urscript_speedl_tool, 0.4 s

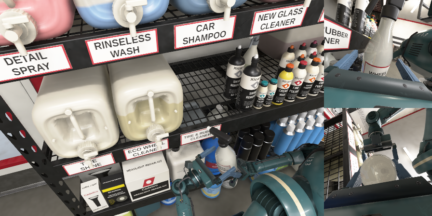R 219 776 495, -71 -64 -29, 42 -4 -91, 77. L 198 706 484, 85 -26 45, 45 -4 -89, 110. Camera 1552, -4 65 76, 100 7 0

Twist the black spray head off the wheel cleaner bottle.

speedl(in_tool([0.000, 0.000, 0.000, 0.00, 0.00, 0.00]), a=5) # right
rq_move(100) # right
speedl(in_tool([0.098, 0.003, -0.128, 0.00, -0.44, -0.01]), a=5) # left
rq_move(0) # left
